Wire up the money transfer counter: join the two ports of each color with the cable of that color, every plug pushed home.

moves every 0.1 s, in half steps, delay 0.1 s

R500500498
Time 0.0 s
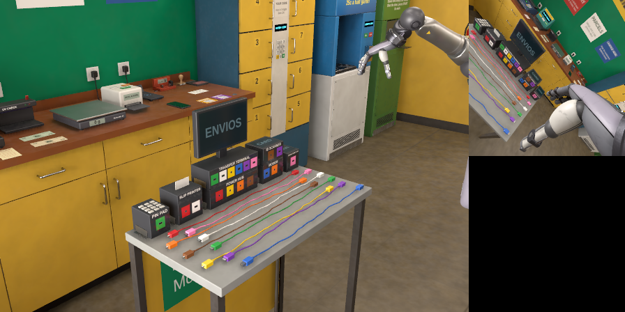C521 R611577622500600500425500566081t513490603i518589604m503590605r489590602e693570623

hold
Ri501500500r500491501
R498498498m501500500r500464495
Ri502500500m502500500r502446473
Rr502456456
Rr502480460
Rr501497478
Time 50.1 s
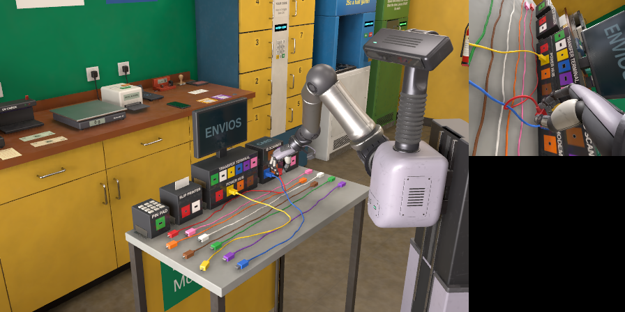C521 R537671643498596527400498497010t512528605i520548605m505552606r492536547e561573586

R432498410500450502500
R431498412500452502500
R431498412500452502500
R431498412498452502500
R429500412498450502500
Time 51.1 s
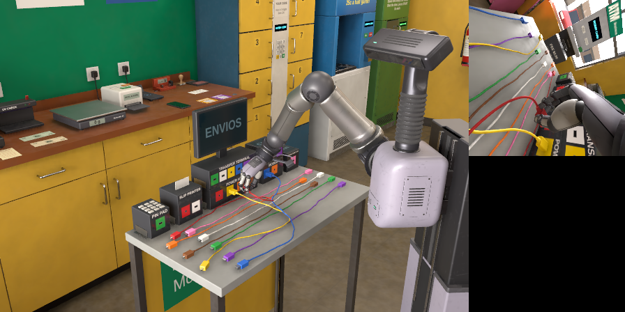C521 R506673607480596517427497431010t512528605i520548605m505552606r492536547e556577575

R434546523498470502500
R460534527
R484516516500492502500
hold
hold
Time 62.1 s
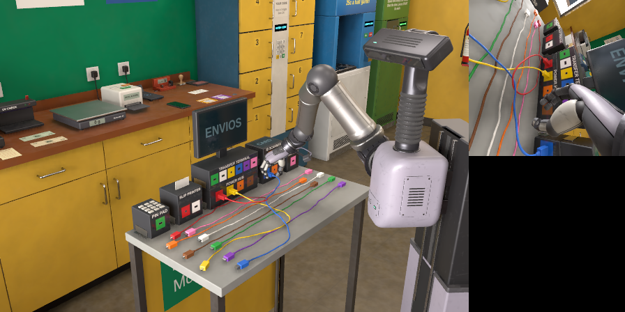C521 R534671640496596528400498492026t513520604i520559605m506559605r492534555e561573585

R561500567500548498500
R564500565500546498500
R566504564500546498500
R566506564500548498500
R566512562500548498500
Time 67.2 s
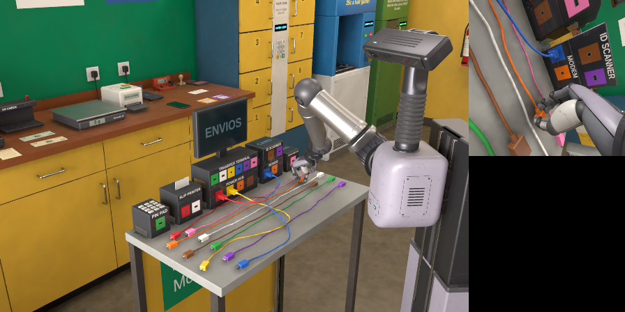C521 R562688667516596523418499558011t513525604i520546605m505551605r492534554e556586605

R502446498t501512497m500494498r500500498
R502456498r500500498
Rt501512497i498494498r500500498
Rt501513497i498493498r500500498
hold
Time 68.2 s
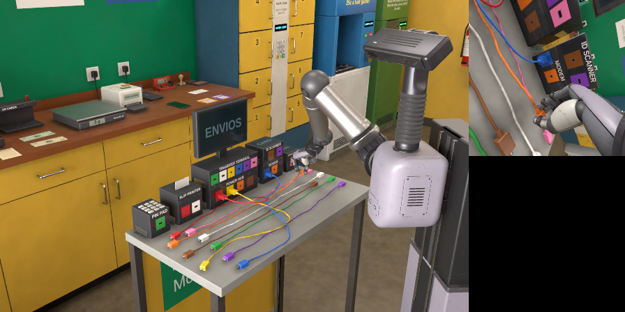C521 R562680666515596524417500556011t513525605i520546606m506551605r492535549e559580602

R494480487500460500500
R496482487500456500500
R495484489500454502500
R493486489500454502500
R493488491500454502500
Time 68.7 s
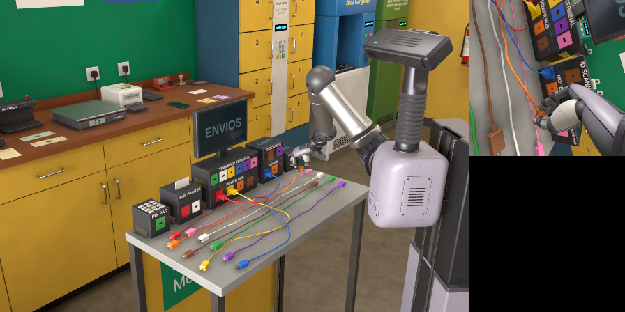C521 R560677664507596527404499528010t512525605i520545606m505550605r492535547e564578604

R491488493500454502500
R489490492500454500500
R487492494500454500500
R486496496500454500500
R486498500500454502500
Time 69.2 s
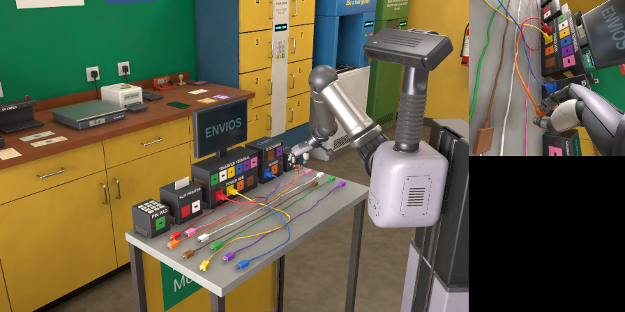C521 R558675663497596528400499494010t512525605i520545606m505550605r492535547e566578607

R486502502500454502500
R486504502500454502500
R486504502500454502500
R486506502500456500500
R487506504500456500500
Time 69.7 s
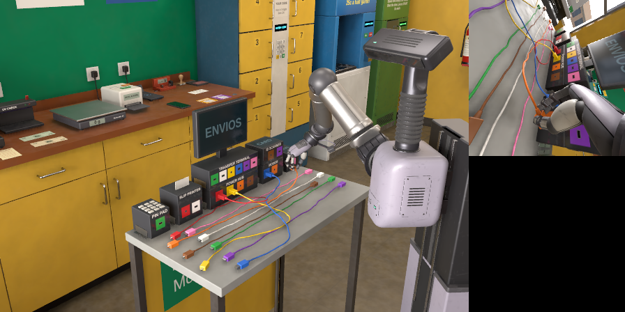C521 R554675664487596525408497461010t512525605i520545606m505550605r492535547e568581613

R487508504500454500500
R489508505500454502500
R489508507500454502500
R489508507500454502500
R483512508500460500500
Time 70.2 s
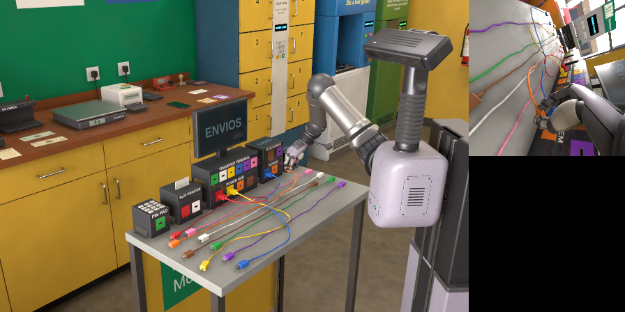C521 R551678665479596519426497433010t513525605i520545606m505550605r492535547e568586619

R476518511500468500500
R474518511500478500500
hold
R492504501
hold
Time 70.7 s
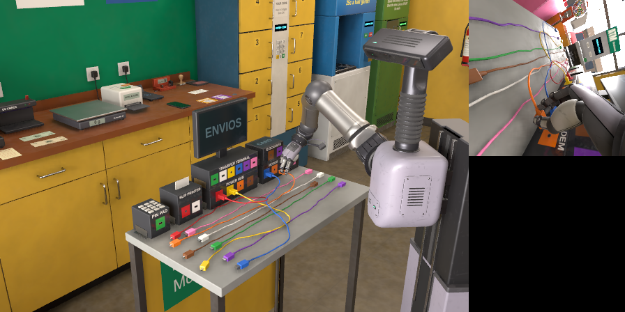C521 R547681667476596514440496420010t512525605i520545606m505550605r492535547e567593624

hold
hold
R493500505502502502500
R488500511501504504500
R484500514
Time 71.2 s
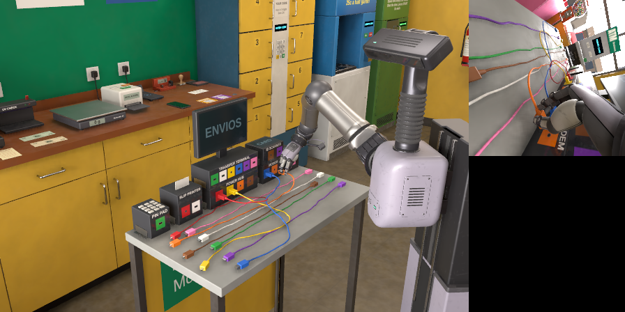C521 R546681668475596515439496420010t512525605i520545606m505550605r492535547e567593624

R486500512501502504500
R486498512502500502500
R488498511500496500500
R488498513500492500500
R488498513500488500500
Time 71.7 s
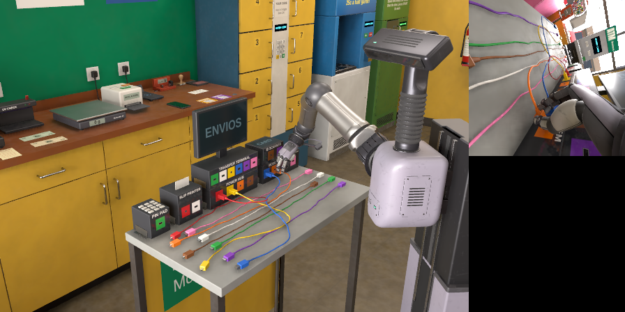C521 R544681670474595515440496420010t513525605i520546606m505550605r492535547e567595626

R490498511t501516495i498491497m500492497r500501500
R491500509t500518494i498490496m500491496
Rt500519493i497489495m499490496
hold
hold
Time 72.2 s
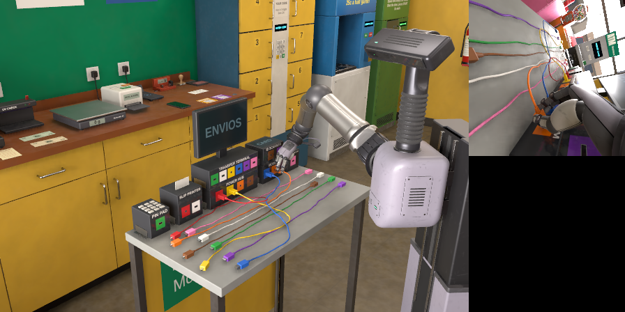C521 R543681672473595513444495417010t515526604i520546606m506551605r492536547e567597627

hold
hold
R488500513502492502500
R481500520504486503500
R478500527504478503500
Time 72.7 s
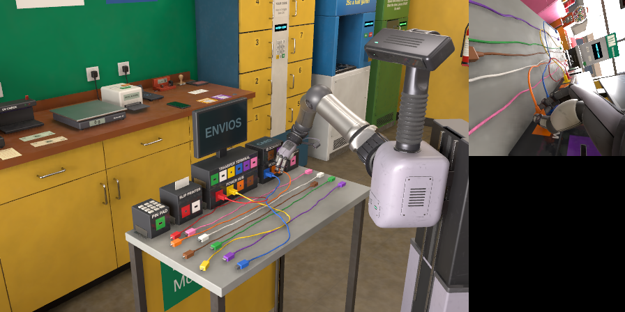C521 R543681672472595512446495416010t515527604i520547606m505551606r492536547e567598627

R476502529502476500500
R478504525502482500500
R483502520
R489502509504510503500
R492502499504526503500e502470486
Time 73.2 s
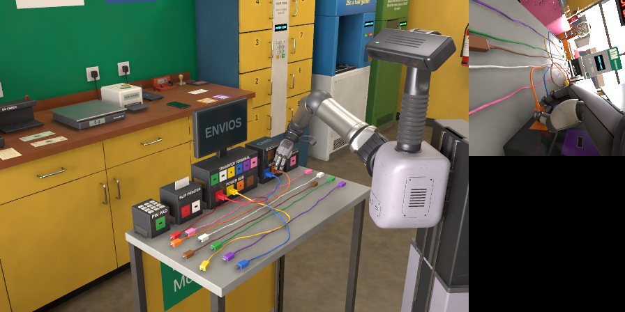C521 R542681674471595509456495410009t518531603i521552607m505553607r492536547e568603630

R495502489504536503500e501458478
R500502484502538500500e500456474
R500500486502530500500i497486495
Rt501517494i498489496m500489495
R501500494
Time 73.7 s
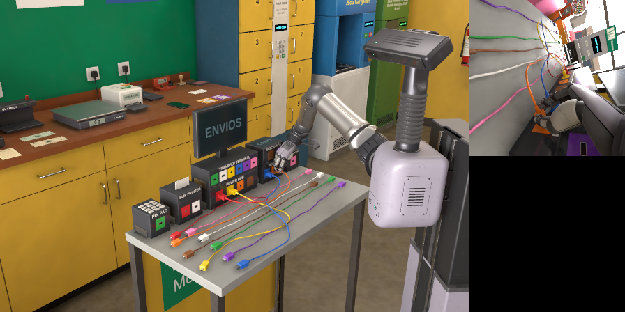C521 R542681672473595516438496421010t513526604i520547606m504551606r492536547e568596627

hold
R501500496t504519493i498492497m500491496
hold
Rt502510497i499496499m500495498
Rt499500500i501500500m500499500
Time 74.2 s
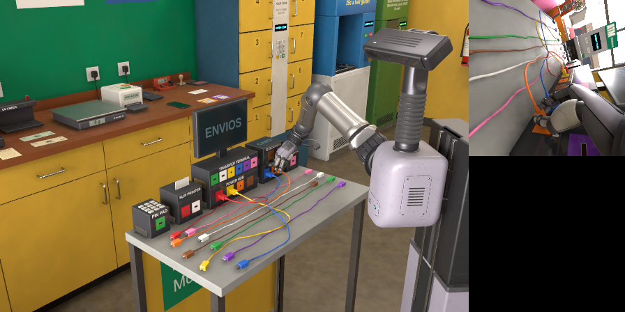C521 R542681672473595517437496423010t514526604i520547606m505551606r492536547e568595626

R498498498t500498500i500501500m500501500
Rt500497500i500503500m500503500
R500496498t500497500i500504500m500504500
R503494496t500494500i501512500m500507500r500499502
R505486493i499512499m500505499r500498505
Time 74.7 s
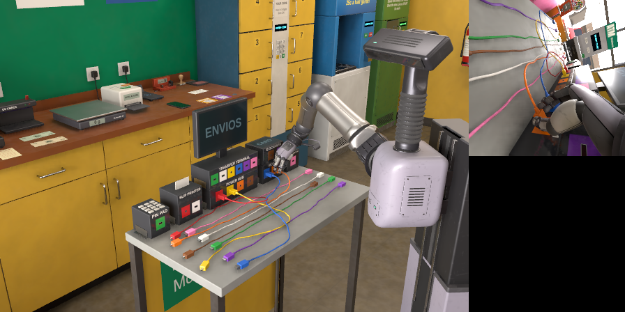C521 R542681672473595517437496423020t513521604i521552606m505556606r492536547e568595626

R510476489t500499500i499507499r500498506
R523464477500504500500r500499505
R544454458500514500500i500499500r500499504
R561450440500524500500
R570452429498534498500
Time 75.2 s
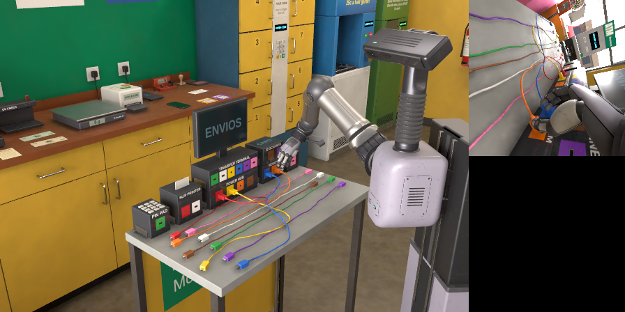C521 R548674666474595518432496427026t513520604i520559605m505559605r492534555e568586620

R561464440498532498500
R537480463
Rt499500500
R503498496500502500500
hold
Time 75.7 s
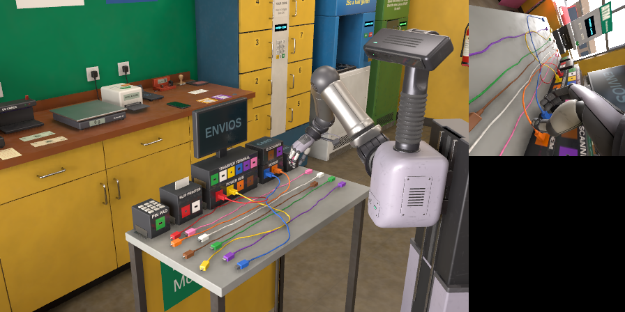C521 R556669659478595521422496437026t513520604i520559605m505559605r492533555e569579613

hold
R500498498
B494496500
B484489500
B471480500
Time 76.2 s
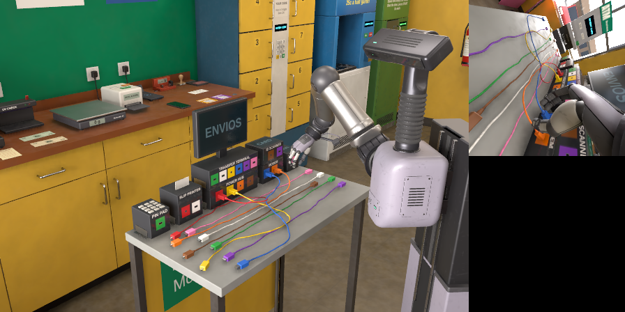C521 R556669659478595522422496437026t512520604i520559605m505559605r492533555e570579613

B461473500
B454468500
B451466500
B450466500
B453467501
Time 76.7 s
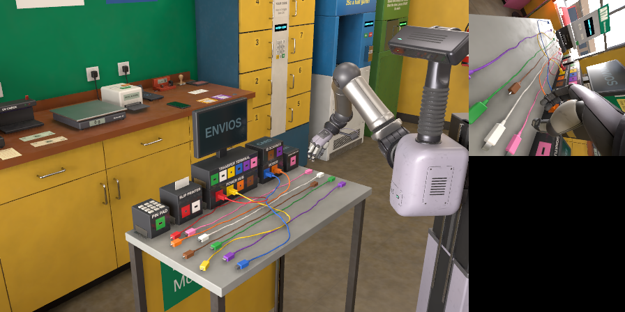C521 R579670676478595521422496437026t512520604i520559605m505559605r492533555e590579628

B458471501
B467477500
B477484500
B489492500
hold
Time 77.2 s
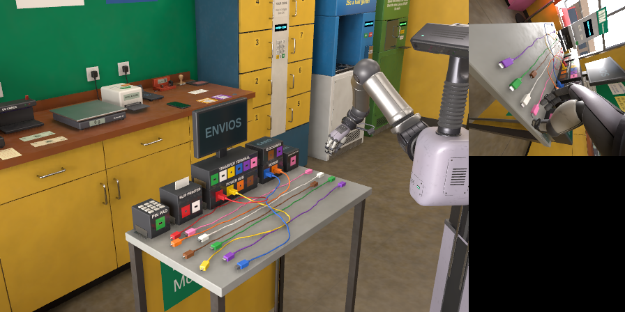C521 R597669690477595521422495437026t512520604i520559605m505559605r492533555e609579643

hold
hold
hold
hold
hold
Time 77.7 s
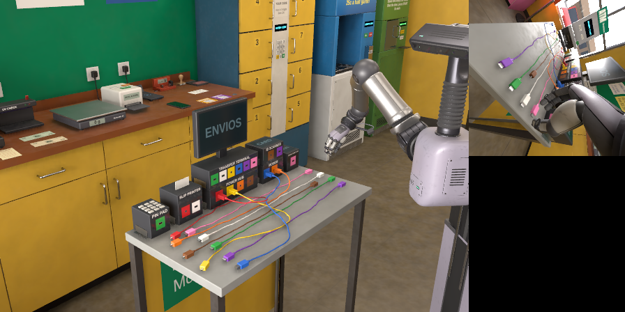C521 R597669689478595521422496437026t512520604i520559605m505559605r492533555e610579643

hold
R483502475500508500500
R467504457500518500500
R461504446500530498500
R462502450500538498500
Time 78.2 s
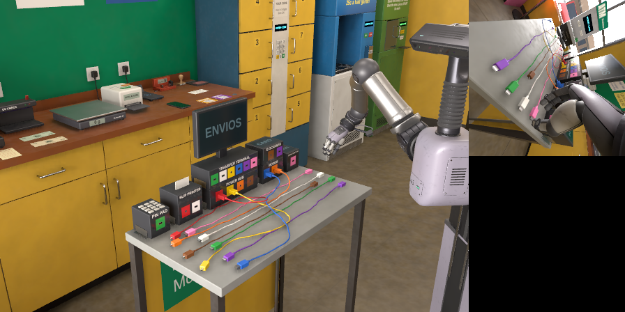C521 R594670686479595522419496442026t512520604i520559605m505559605r492533555e609578641

R467502457498542498500
R471502462498544500500
R473502462498544500500
R473502462500546498500
R471502462500546498500
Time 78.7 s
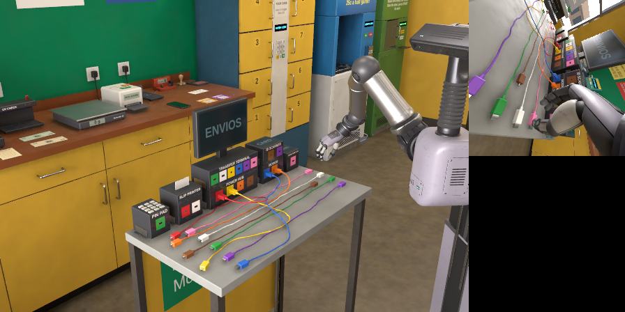C521 R586671676489596527404497473026t512520604i520559605m505559605r492533555e605574625

R471502462500546498500
R473504464498546500500
R473504464498544500500
R473506464498544500500
R473506464500544498500
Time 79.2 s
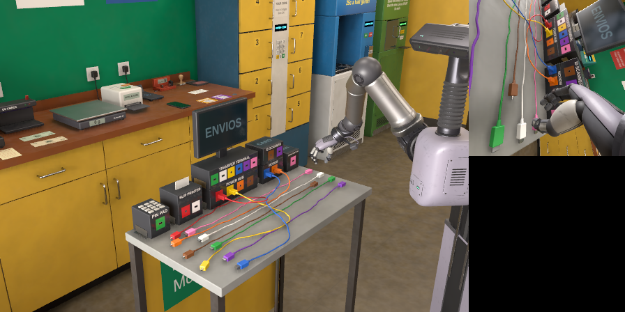C521 R581672670498596528400497503026t512520604i520559605m505559605r492533555e602573614

R473510464500546498500
R473510464500546498500
R473512464498546498500
R472514466498544500500
R474516466500544500500e495516447
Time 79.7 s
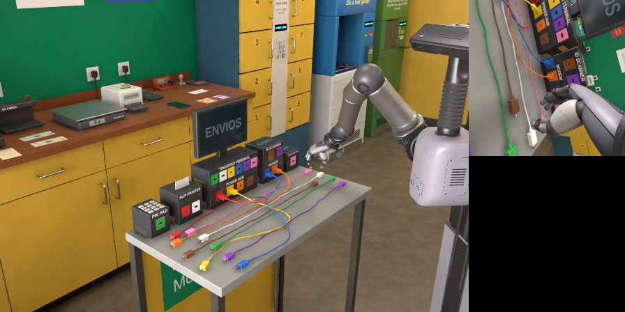C521 R576674662509596526407499536026t512520604i520559605m505559605r492533555e599575598

R476516468500542500500e498514457
R483510475500530498500
hold
R499500494500506500500
hold
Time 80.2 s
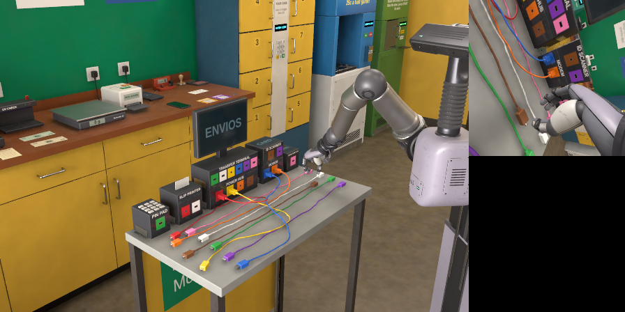C521 R572677657516596523418500557026t512520604i520559605m505559605r492533555e599578590

hold
hold
R500524498500496500500
R501548496500494500500e459540503
R501562496e451550507
R500560498e458546512
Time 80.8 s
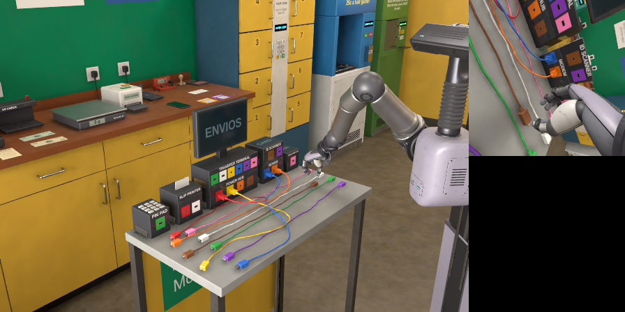C521 R572680657515596523417500556026t512520604i520559605m505559605r492533555e596581589

R500546498e470534514
R502532498e480522513
hold
R502506498t500504500i500496500m500496500
Ri500495500m500495500
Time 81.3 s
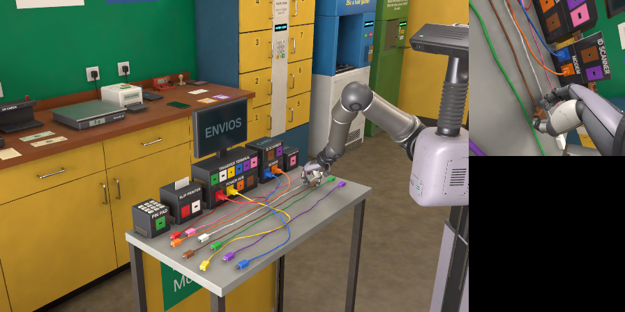C521 R572690657515596524416500555026t512520604i520559605m505559605r492533555e589588592

Rt500505500i500495500
R500500498t500504500i500495500m500495500
Rt500504500i500495500m500495500
Rt500504500i500495500m500495500
Rt500499500i500495500m501500500
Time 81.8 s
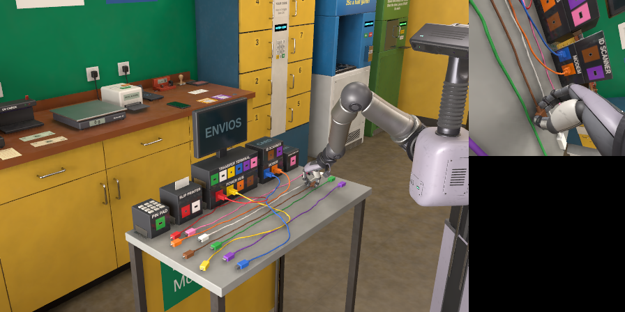C521 R572690657515596524416500555014t513525605i520551605m505553606r492533555e589588592

hold
R502498498t501508498i499497499m500495498
R502496498t502517495i499495498m499492497r500500498
R502490500t502522493i499493497m499490496
R500480500t502520493r500500497
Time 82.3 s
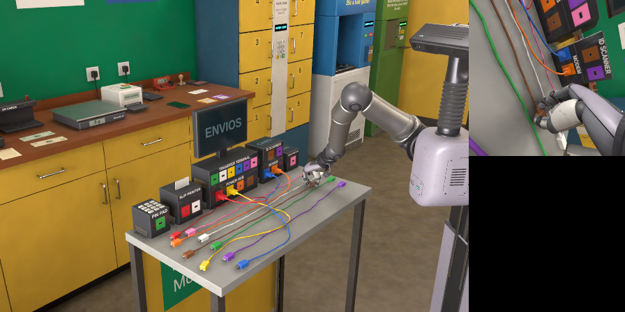C521 R572690657515596524416500555011t513526605i520548606m505552606r492533555e589588592

R500468500i498491496m500489495
R502454498r500500498
R502448498r500500498
R502458498
Rr500500498
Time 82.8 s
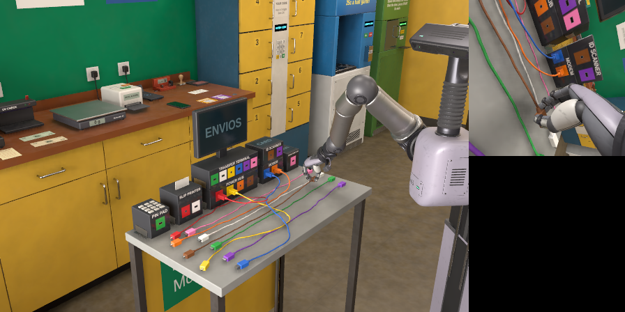C521 R572682657515596524416500555010t513527604i519548605m506552606r492534551e596580592

hold
R500498498r500501498
hold
hold
R497480495500486500500
R493462495500470500500r500501499
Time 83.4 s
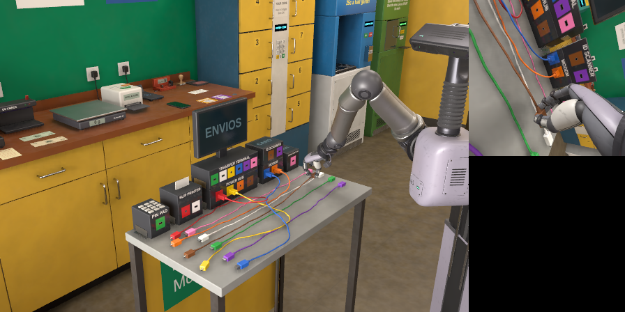C521 R572681657515596524416500555010t513527604i519548605m506552606r492534548e597579592

R492450497500458502500
R492448497500452502500
R492450497500450502500
R490452497500450502500
R488452496500450502500e575458569
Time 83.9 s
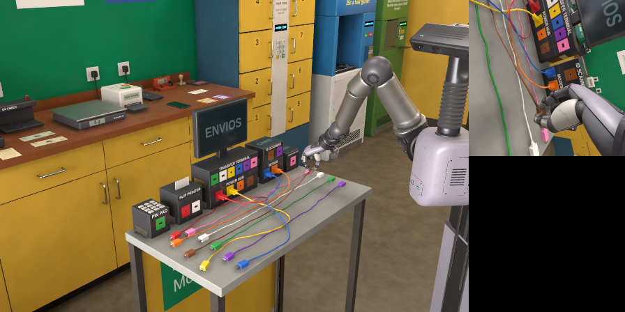C521 R570671657506596527404499526010t513527604i519548605m506552606r492535547e610567604

R484454496500450502500e570468562
R482456496500450500500e556478548
R479458493500450500500e534488529
R473464492500450500500e503498506
R467470491500450500500e475510489
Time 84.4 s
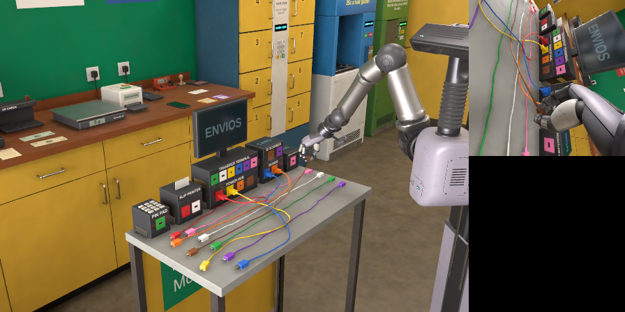C521 R566662656496596527400498493010t513527604i519548605m506552606r492535547e620562613

R463482491498450500500e450520483
R459490492498450500500e437530485
R456498498498450502500e436534499
R455504502500450502500
R456506508500450502500
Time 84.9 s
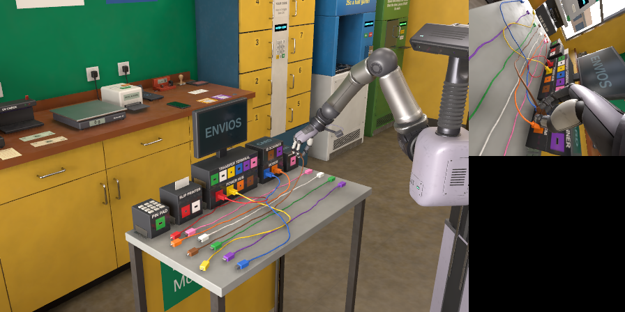C521 R558659655487596523409498458010t513527604i519548605m506552606r492535547e611566611

R460510515500450502500
R461512519500450502500
R463514523500452502500
R462516529500458502500
R461516533500470502500
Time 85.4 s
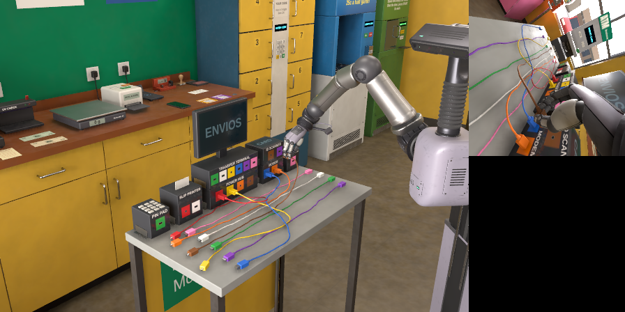C521 R547661659478596515433496426010t513527604i519548605m506552606r492535547e602575623

R472512526500482502500
hold
hold
R502498498502500500500
hold
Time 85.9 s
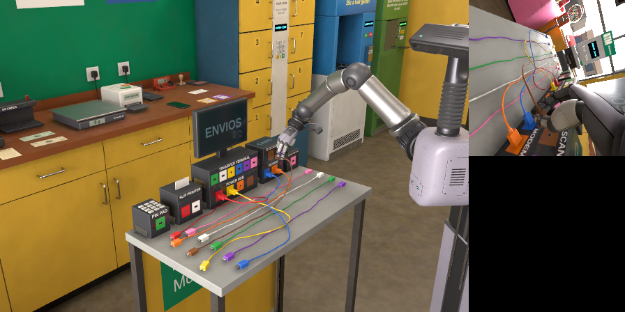C521 R543663663476596512442496419010t513527604i519548605m506552606r492535547e599580628

hold
R493500505502502502500
R486500510504504503500
R484500514
R486500512
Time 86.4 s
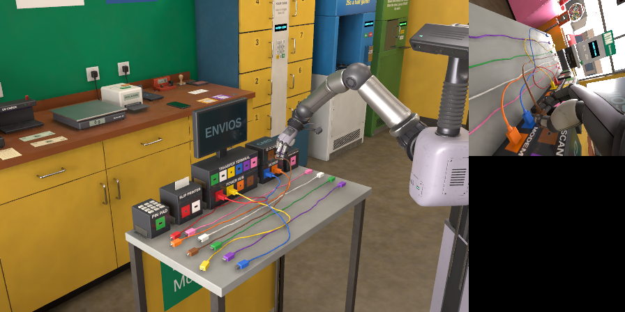C521 R542664664475596514441497420010t513527604i519548605m506552606r492535547e598581628

R488498513502498502500
R488498511
R488498513500492500500
R490498513500490500500
R490498513500490500500
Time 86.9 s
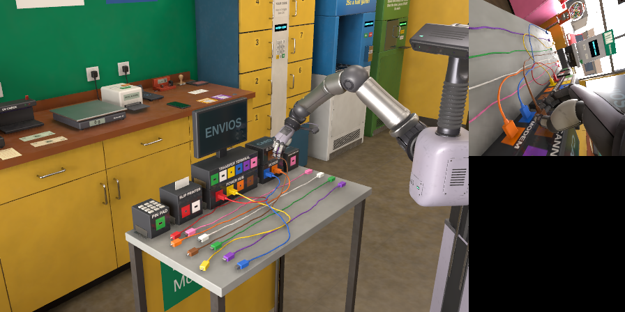C521 R539664667474596514443497418010t514527604i520549605m506552606r492535547e597583631

hold
hold
hold
hold
R492502513504494503500
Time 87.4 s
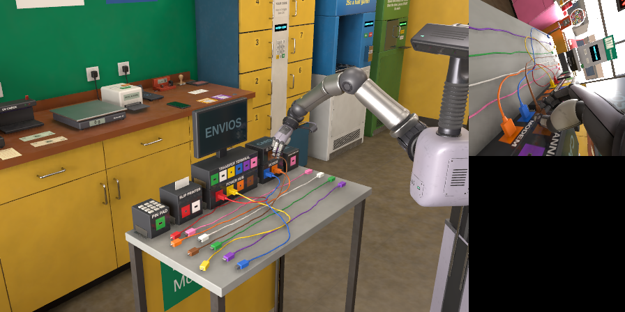C521 R539663667474596513446496416010t514528604i520549605m506552606r492535547e596584632

R487502520505484505500
R484502526505478505500
R482502530505476505500
R482504528504482503500
R485502520504492501500
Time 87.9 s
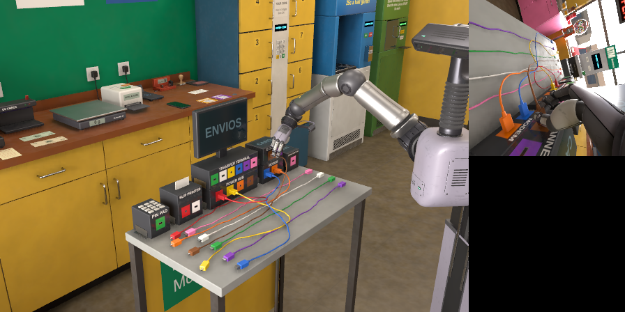C521 R538663669471595511456497410010t517530604i521551606m506553606r492535547e596587635

R493502509502510502500
R498502500502526502500
R501502490502536502500
R504502484502540500500e516462468
R506502487502530500500t499516494i498488497r500501499e513472478
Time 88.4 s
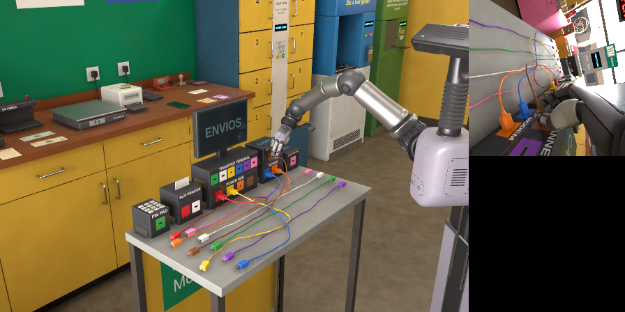C521 R538664669471595514448497415010t516530604i521551606m506554606r492535547e597584632

Ri498491497m499488495
R503500494500506500500t502513496i499495499m499491497
Rt503515494i499495498m499490496
R503498496t504519493i499494498
Rt504521491m499489495
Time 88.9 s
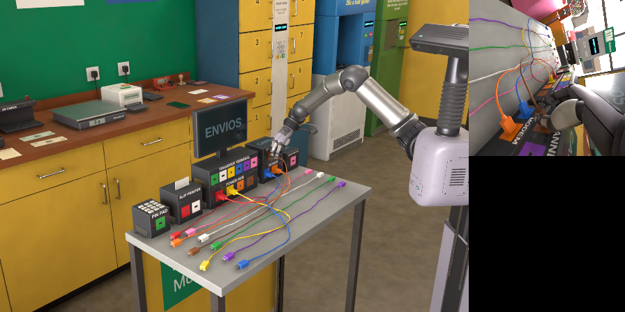C521 R538664668473595518439497421010t514528604i520549606m506553606r492536546e598582630

Rt502511497i499497499m499494498
R503498496t500499500i499500500m500499500
R502498498t500498500i500501500m500501500
Rt500497500i500503500m501503500
R502498498t500497500i500504500m500504500
R503494496t500494500i500509500m500506499r500499502
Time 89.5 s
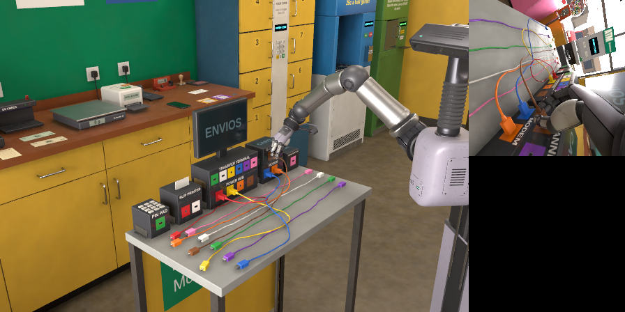C521 R538664668473595517439497420015t514525605i520551606m506554607r492536546e598582630

R507486493t499495500i500507500m500504499r500499504
R512474489m500502499r500499504
R525466483500506500500r500499505
R546460474500514500500m500499500r500499504
R560464472500526500500r500499504
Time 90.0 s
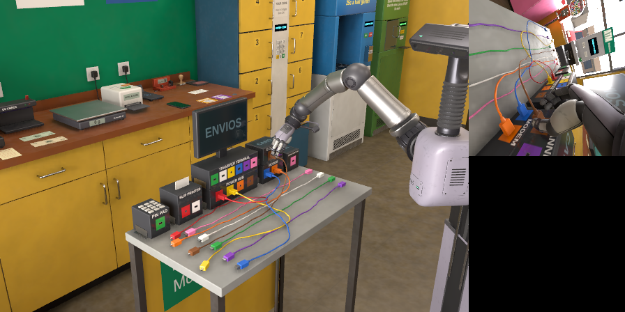C521 R540660666473595518438497422027t513520605i520559606m506559605r492535552e601577626

R565468481498536500500
R559476496498544498500
R553482511498548498500r500500501
R547488523498550498500
R542492532498550498500
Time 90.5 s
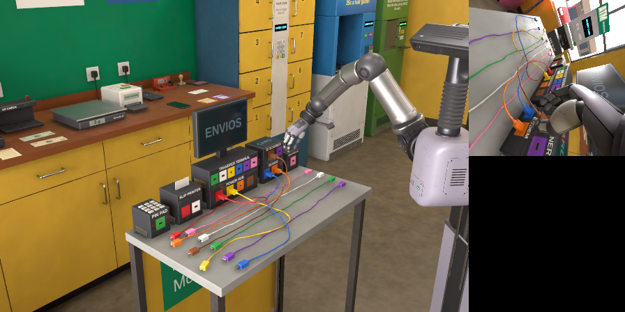C521 R552655664479595523421497439026t513520605i520559606m506559606r492534555e607570618

R537496539498550498500
R534500543498548498500e507494495
R532506545500548500500
R530512545500548500500
R529520542500550498500
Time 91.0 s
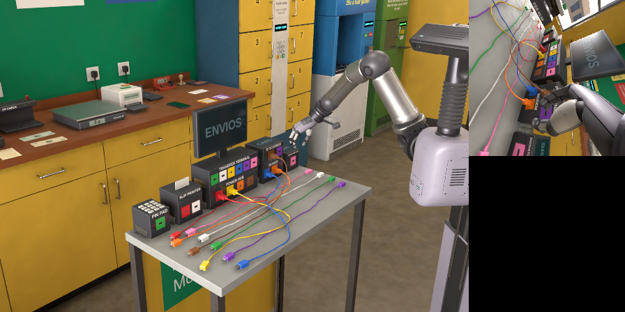C521 R561655674490595528403497475026t513520605i520559606m506559606r492534555e609568616

R527528538498550498500
R523534535498550498500
R522540531500548498500
R520544529500548498500
R519546525500548498500
